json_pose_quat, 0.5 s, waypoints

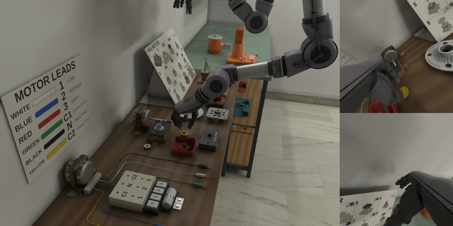R 463 -203 391, 13 1 -99, 73 -67 9, 96, tips 15 -12 123, 26 105 124, 5 106 125, -16 106 122, -40 102 103. L 323 289 53, 2 1 -100, -100 0 -2, 20, tips 15 -29 124, 22 -64 125, 5 -64 125, -11 -41 66, -27 -38 59. Base. Camera 126 1180 619, 24 -84 -49, -96 -28 0
{"right": {"position": [0.463, -0.203, 0.391], "rotation": [0.023, 0.913, 0.403, 0.061], "gripper": 0.096, "thumb": [0.015, -0.012, 0.123], "index": [0.026, 0.105, 0.124], "middle": [0.005, 0.106, 0.125], "ring": [-0.016, 0.106, 0.122], "little": [-0.040, 0.102, 0.103]}, "left": {"position": [0.323, 0.289, 0.053], "rotation": [0.010, -0.705, 0.709, -0.006], "gripper": 0.020, "thumb": [0.015, -0.029, 0.124], "index": [0.022, -0.064, 0.125], "middle": [0.005, -0.064, 0.125], "ring": [-0.011, -0.041, 0.066], "little": [-0.027, -0.038, 0.059]}, "base": [0.000, 0.000, 0.000]}

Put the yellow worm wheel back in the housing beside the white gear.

{"right": {"position": [0.463, -0.202, 0.391]}, "left": {"position": [0.325, 0.289, 0.029], "middle": [0.005, -0.065, 0.125], "ring": [-0.012, -0.040, 0.065]}}
